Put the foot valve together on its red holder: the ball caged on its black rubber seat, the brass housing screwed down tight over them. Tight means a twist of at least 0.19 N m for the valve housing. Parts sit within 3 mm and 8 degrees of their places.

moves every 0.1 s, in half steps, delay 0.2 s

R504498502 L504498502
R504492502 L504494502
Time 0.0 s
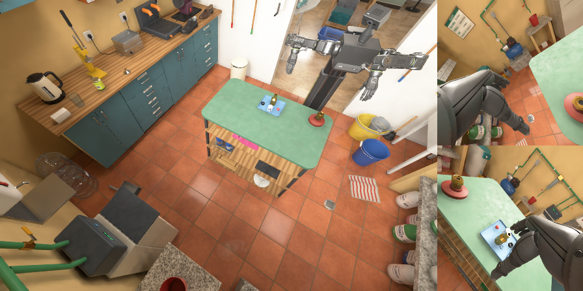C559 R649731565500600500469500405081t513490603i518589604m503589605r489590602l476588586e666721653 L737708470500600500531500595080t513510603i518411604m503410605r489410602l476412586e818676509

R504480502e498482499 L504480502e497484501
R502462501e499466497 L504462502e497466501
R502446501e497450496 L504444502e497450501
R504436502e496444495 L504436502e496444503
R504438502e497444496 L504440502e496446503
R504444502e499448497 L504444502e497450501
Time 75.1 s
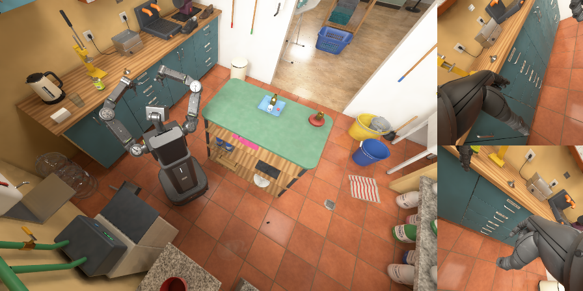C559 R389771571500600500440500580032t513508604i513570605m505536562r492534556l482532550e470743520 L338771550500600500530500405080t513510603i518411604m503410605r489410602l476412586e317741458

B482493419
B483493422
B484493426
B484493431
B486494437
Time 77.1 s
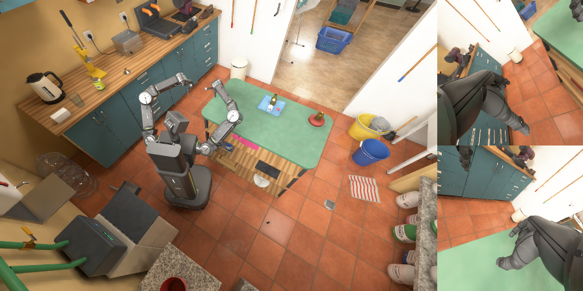C559 R501771538500600500502500600032t513508604i513570605m505536562r492534556l482532550e533742450 L448771553500600500465500406080t513510603i518411604m503410605r489410602l476412586e373741493

B497482429
B497480424
B497479421
B497479418
B497478417
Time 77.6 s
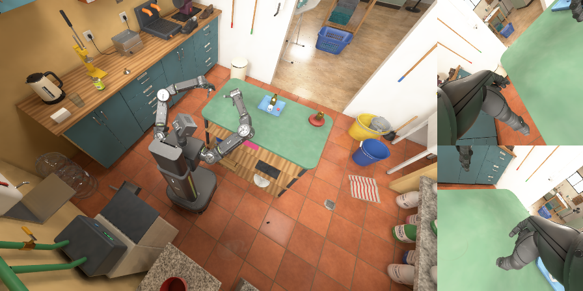C559 R542771511500600500527500596032t513508604i513570605m505536562r492534556l482532550e549742420 L494771539500600500442500419080t513510603i518411604m503410605r489410602l476412586e404741500

B497478417
B497479419
B497480421
B497480425
B497481430
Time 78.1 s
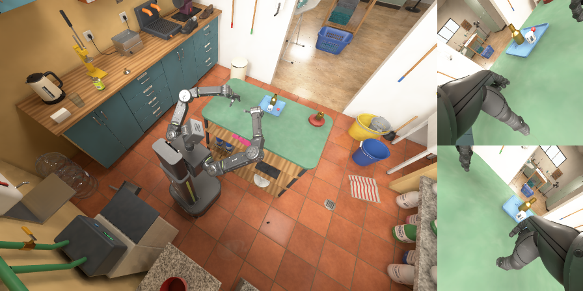C559 R582771463500600500557500582032t513508604i513570605m505536562r492534556l482532550e558743370 L546771505499600500418500442080t513510603i518411604m503410605r489410602l476412586e452741497

B498483436
B498485442
B499487450
B499489459
B499492467
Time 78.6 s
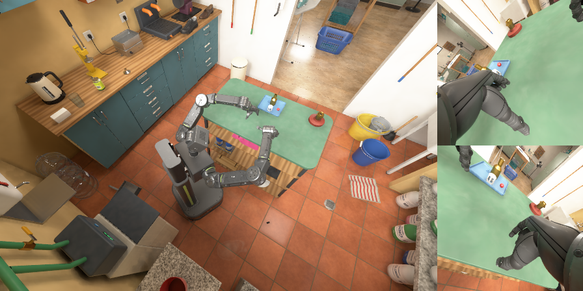C559 R598771423500600500575500567032t513508604i513570605m505536562r492534556l482532550e555743338 L573771472499600500407500462080t513510603i518411604m503410605r489410602l476412586e480741486

B499494476
B500497487
B500499494
B502499493
B504498485
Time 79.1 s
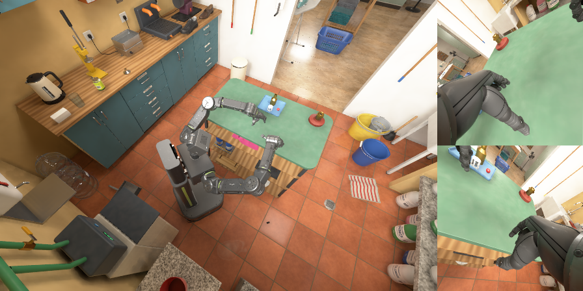C559 R602771409500600500579500561032t513508604i513570605m505536562r492534556l482532550e552742328 L580771460500600500405500470080t513510603i518411604m503410605r489410602l476412586e488741481

B506497475
B508496465
B510495457
B512493449
B514492441
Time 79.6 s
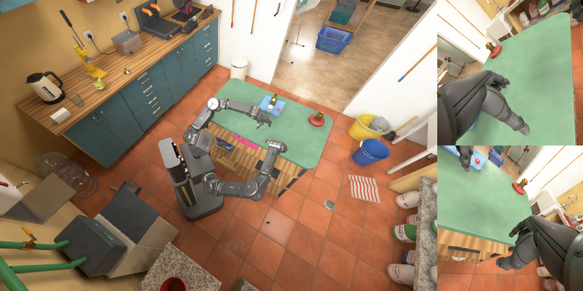C559 R608771394500600500585500552032t513508604i513570605m505536562r492534556l482532550e550743318 L591771447500600500402500480080t513510603i518411604m503410605r489410602l476412586e502741477

B516492434
B516491429
B517490425
B518489421
B519489418
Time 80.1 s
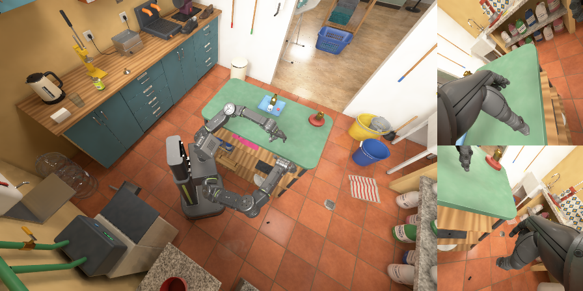C559 R614771355500600500595501530032t513508604i513570605m505536562r492534556l482532550e540743296 L612771410500600500400500504080t513510603i518411604m503410605r489410602l476412586e533741461

B519489417
B519489417
B519489418
B518490420
B517490424
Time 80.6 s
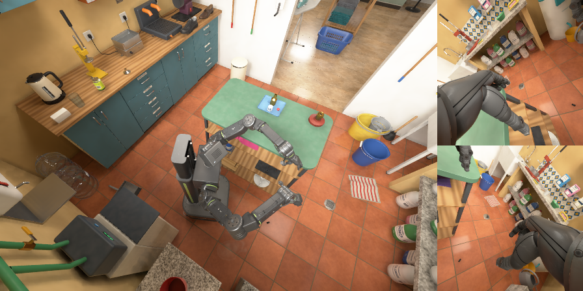C559 R610771306500600500600500500032t513508604i513570605m505536562r492534556l482532550e520743272 L624771360500600500406500534080t513510603i518411604m503410605r489410602l476412586e564741432

B517491428
B516492434
B514493440
B512493447
B510494455
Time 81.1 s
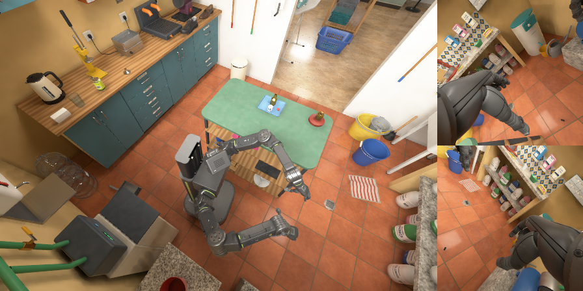C559 R594771268499600500597501474032t513508604i513570605m505536562r492534556l482532550e499743258 L621771316500600501418499557080t513510603i518411604m503410605r489410602l476412586e582741402

B509495464
B507497473
B504498482
B502499491
hold
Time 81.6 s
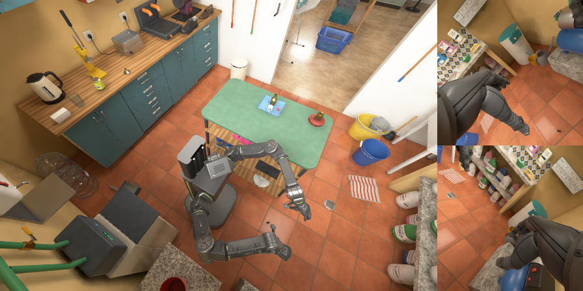C559 R583771251500600500593501462032t513508604i513570605m505536562r492534556l482532550e488743254 L616771296500600501426499567080t513510603i518411604m503410605r489410602l476412586e588741386

hold
hold
hold
hold
B502500500
B511501500
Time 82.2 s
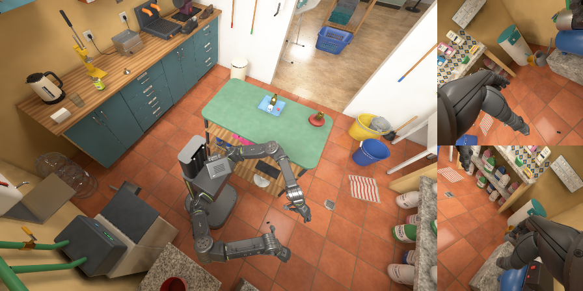C559 R583771251500600500592500462032t513508604i513570605m505536562r492534556l482532550e487743253 L616771295500600500426500567080t513510603i518411604m503410605r489410602l476412586e588741385

B524502499
B536502499
B544502499
B547503499
B545503498
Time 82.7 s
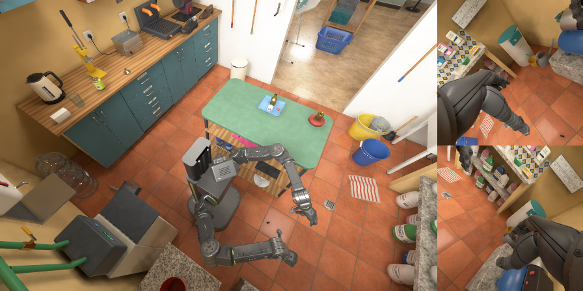C559 R593771245500600500592500462032t513508604i513570605m505536562r492534556l482532550e495743249 L626771289500600500426500567080t513510603i518411604m503410605r489410602l476412586e596741380

B538502498
B527502499
B514501500
hold
hold
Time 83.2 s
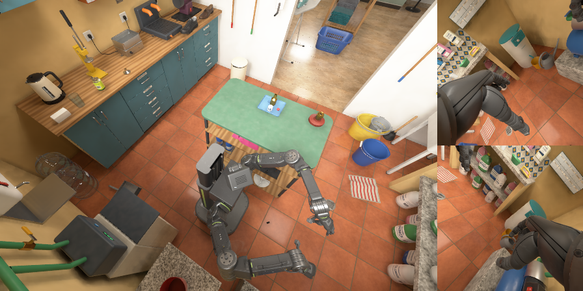C559 R610772235499600500592501461032t513508604i513570605m505536562r492534556l482532550e514742238 L643772279500600501426499568080t513510603i518411604m503410605r489410602l476412586e615741369

hold
hold
hold
hold
hold
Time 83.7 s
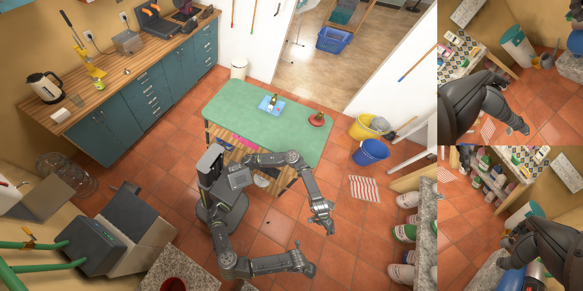C559 R609771235499600500592501461032t513508604i513570605m505536562r492534556l482532550e514743238 L643771279500600500426500568080t513510603i518411604m503410605r489410602l476412586e615741369

R497518505496496500500
R498542508493492501500
R496572512490488502500
R495592513488486501500
R492614516488486501500e491528479
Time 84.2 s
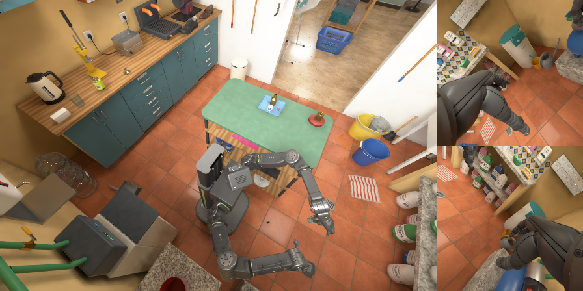C559 R609775236499600498593500464032t513508604i513570605m505536562r492534556l482532550e513743238 L643771279500600500426500568080t513510603i518411604m503410605r489410602l476412586e615741369

R491628518488486501500e497530480
R490636519490486502500e502542474
R491640520490486502500e511556470
R494638524490486502500
R494638528488488501500e525564475 L499500502
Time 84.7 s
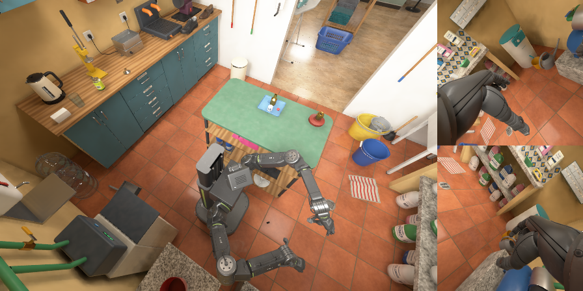C559 R608800238499599489596498473032t513508604i513570605m505536562r492534556l482532550e512749233 L643771279500600500426500568080t513510603i518411604m503410605r489410602l476412586e615741369

R496636537488488501500e533568477
R502634544489486499500e543568482
R506630553489486499500e557560492
R509626564488486501500e570556501
R514620576488486501500e581560509
